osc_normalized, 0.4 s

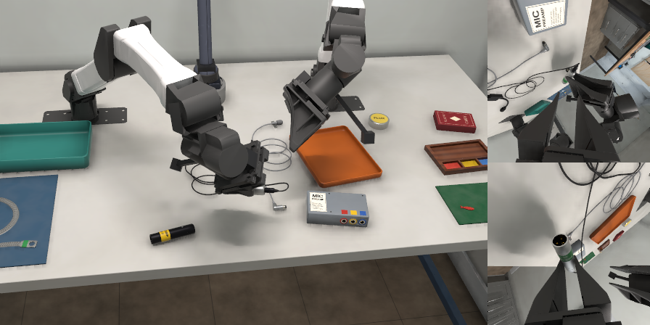R 457 33 79, -15 71 -68, -86 25 45, 19. L 415 130 142, 33 -76 -57, 72 -19 67, 32. Camera 1312 -139 819, -78 15 -61, 15 99 4

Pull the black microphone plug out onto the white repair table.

[-0.121, -0.101, 0.146, 0.121, 0.607, -0.303, 0.77, 0.121, -0.141, -0.028, -0.027, -0.501, -0.325, 0.15]
